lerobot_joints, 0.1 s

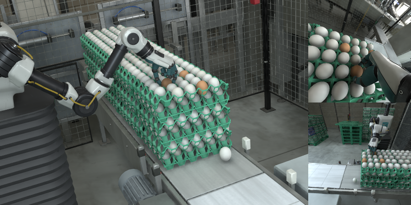R joints 47 -7 100 -17 -103 20, 595 -220 928, 4 10 -99, 91 -41 -1, 24, tips 15 20 125, 15 74 125, 6 44 67, -10 41 59, -22 40 54. Torso joints 253. Camera 39 -1681 1516, 30 87 -39, 92 -37 -13
{"j1.pos": 46.5, "j2.pos": -6.6, "j3.pos": 99.6, "j4.pos": -17.1, "j5.pos": -103.0, "j6.pos": 19.7, "grip.pos": 25, "thumb_x.pos": 15.1, "thumb_y.pos": 19.8, "thumb_z.pos": 124.8, "index_x.pos": 14.5, "index_y.pos": 74.0, "index_z.pos": 125.4, "middle_x.pos": 6.4, "middle_y.pos": 43.7, "middle_z.pos": 66.5, "ring_x.pos": -9.7, "ring_y.pos": 41.4, "ring_z.pos": 58.7, "little_x.pos": -21.5, "little_y.pos": 40.2, "little_z.pos": 53.6, "t1.pos": 252.7}

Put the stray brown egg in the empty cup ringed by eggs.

{"j1.pos": 46.6, "j2.pos": -6.6, "j3.pos": 99.7, "j4.pos": -17.1, "j5.pos": -103.1, "j6.pos": 19.6, "grip.pos": 22, "thumb_x.pos": 15.1, "thumb_y.pos": 20.8, "thumb_z.pos": 124.8, "index_x.pos": 14.5, "index_y.pos": 73.0, "index_z.pos": 125.4, "middle_x.pos": 6.3, "middle_y.pos": 43.7, "middle_z.pos": 67.1, "ring_x.pos": -9.7, "ring_y.pos": 41.6, "ring_z.pos": 58.5, "little_x.pos": -21.3, "little_y.pos": 40.2, "little_z.pos": 53.5, "t1.pos": 252.7}
